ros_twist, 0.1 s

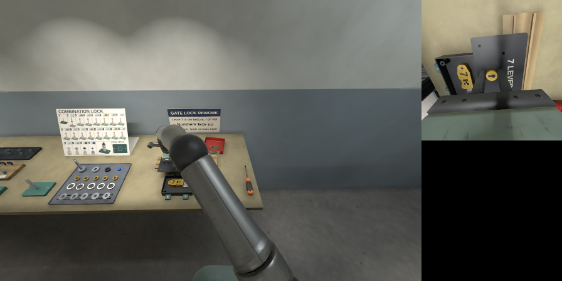R 589 372 75, 1 0 -100, 100 3 1, 27. Camera 17 151 750, 76 1 -65, 1 -100 0

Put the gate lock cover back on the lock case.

twist: {linear: {x: -0.221, y: -0.085, z: 0.001}, angular: {x: 0.00, y: 0.00, z: 0.00}}
gripper: {position: 0.000}
